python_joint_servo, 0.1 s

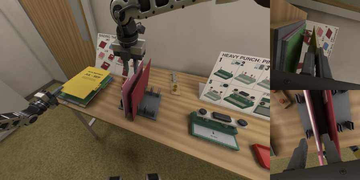R joints 124 5 -120 80 -59 74 86, 484 -10 257, 13 -6 -99, -40 -92 0, 31. L joints 62 60 -114 61 75 52 -72, 580 433 72, 94 -33 -1, 1 -1 100, 5. Torso joints 416. Base. Camera 121 -5 492, 71 -4 -71, -6 -100 0
right.servo_j([2.171, 0.093, -2.099, 1.403, -1.029, 1.284, 1.499])
right.gripper.move(0.031)
left.servo_j([1.083, 1.054, -1.984, 1.056, 1.309, 0.901, -1.250])
left.gripper.move(0.005)
torso.move(0.416)
base.move(0.000, 0.000, 0.000)

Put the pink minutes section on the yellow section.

right.servo_j([2.133, 0.089, -2.124, 1.417, -1.061, 1.237, 1.515])
left.servo_j([1.060, 1.037, -1.977, 1.029, 1.317, 0.934, -1.247])
left.gripper.move(0.000)
